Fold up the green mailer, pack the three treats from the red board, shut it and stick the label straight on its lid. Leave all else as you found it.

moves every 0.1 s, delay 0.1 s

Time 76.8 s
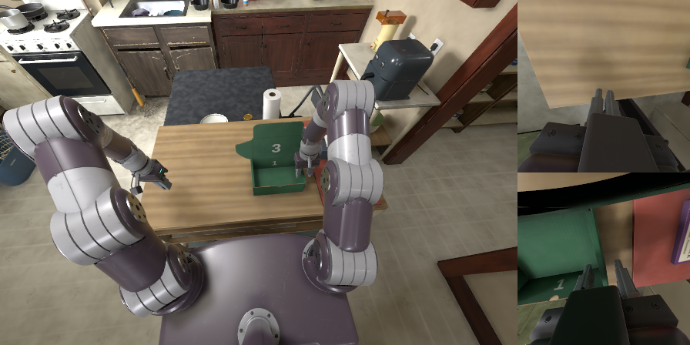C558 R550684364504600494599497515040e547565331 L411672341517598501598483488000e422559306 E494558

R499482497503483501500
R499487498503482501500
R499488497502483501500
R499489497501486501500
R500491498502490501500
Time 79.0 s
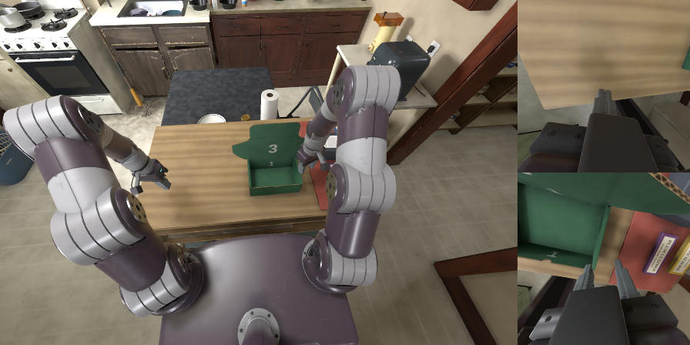C558 R551673362504600502586496551040e549557325 L412672341518598501598482488000e425558306 E494558

B505443499
B505440500
B505440500
B505444499
B504451499
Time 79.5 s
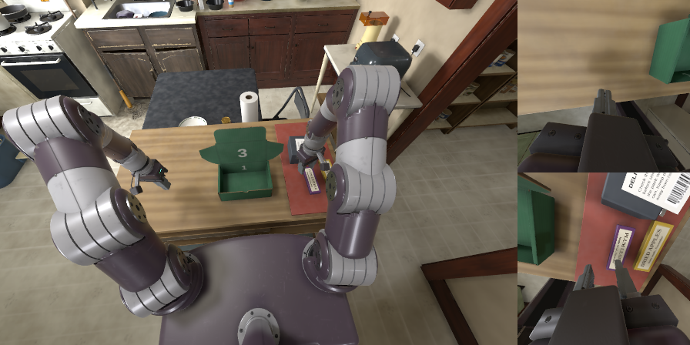C558 R549673362503600502586497551040e545557324 L410671341517598501598483488000e421559306 E494558

B503461500
B502473500
B501487500
R496498498
hold
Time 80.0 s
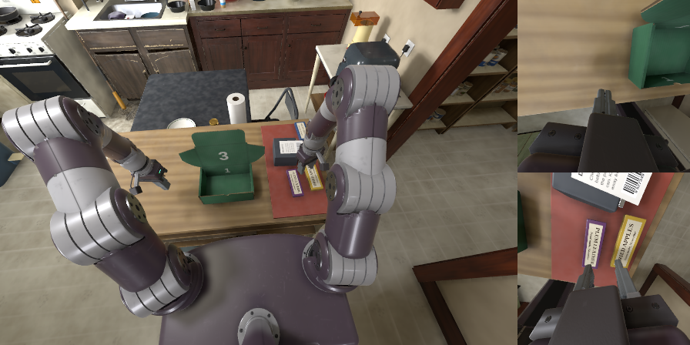C558 R548673362503600502586497551040e544556324 L409671341517599501598483488000e420559305 E494558

hold
hold
hold
hold
hold
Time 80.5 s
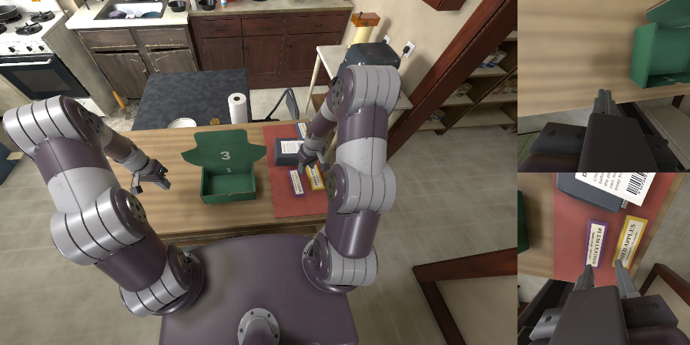C558 R549673362503600502586497551040e546557324 L410671341517598501598483488000e421559305 E494558

hold
R496503498500507500536
R493507498500514501500
R491510498500519502500
R490510497499521502500
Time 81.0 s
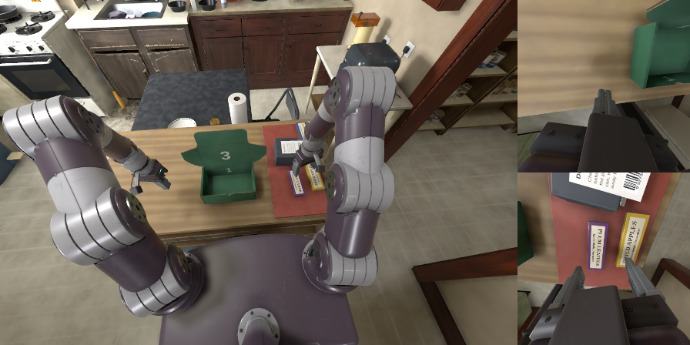C558 R546677362502600501595498530076e545559326 L411672341517598501598483488000e422559306 E494558

R491509497499518502500
R493507498500513501500
R497503499501507501500
hold
hold
